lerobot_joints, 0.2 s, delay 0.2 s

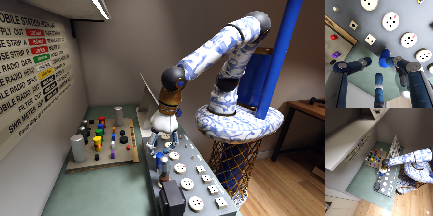R joints -57 42 -50 98 30 50 -88, 541 158 140, 14 -10 -98, 8 99 -9, 37, tips 0 -27 146, 23 13 146, -23 13 146. Torso joints 577. Base. Camera 756 566 497, -45 -80 -40, -88 48 3
{"j1.pos": -57.3, "j2.pos": 41.8, "j3.pos": -49.9, "j4.pos": 97.6, "j5.pos": 30.5, "j6.pos": 49.8, "j7.pos": -87.7, "grip.pos": 26, "thumb_x.pos": 0.0, "thumb_y.pos": -26.5, "thumb_z.pos": 146.1, "index_x.pos": 22.8, "index_y.pos": 13.3, "index_z.pos": 146.0, "middle_x.pos": -23.3, "middle_y.pos": 13.4, "middle_z.pos": 146.1, "t1.pos": 576.8, "forward.pos": 0.0, "left.pos": 0.0, "turn_left.pos": 0.0}

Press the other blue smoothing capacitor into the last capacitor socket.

{"j1.pos": -44.7, "j2.pos": 40.5, "j3.pos": -48.7, "j4.pos": 94.5, "j5.pos": 30.6, "j6.pos": 52.8, "j7.pos": -102.6, "grip.pos": 28, "thumb_x.pos": 0.0, "thumb_y.pos": -27.3, "thumb_z.pos": 147.0, "index_x.pos": 24.0, "index_y.pos": 13.8, "index_z.pos": 146.9, "middle_x.pos": -23.8, "middle_y.pos": 13.9, "middle_z.pos": 146.2, "t1.pos": 576.9, "forward.pos": 0.1, "left.pos": -0.1, "turn_left.pos": 0.0}
